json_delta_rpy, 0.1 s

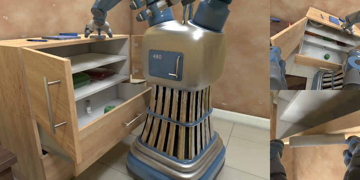R 202 -434 816, -45 -68 -57, 78 -62 11, 114, tips 0 -69 116, 15 67 118, -15 67 117. L 495 161 930, 9 -94 -32, -90 -22 37, 115, tips 0 72 116, 15 -71 117, -15 -71 117. Camera 945 495 877, -71 -63 -33, -66 75 -1

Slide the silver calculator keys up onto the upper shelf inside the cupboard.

{"right": {"position": {"x": 0.0, "y": 0.6, "z": -0.9}, "rotation": {"roll": -1.5, "pitch": 1.0, "yaw": -0.4}}, "left": {"position": {"x": 0.5, "y": 1.1, "z": 0.1}}}
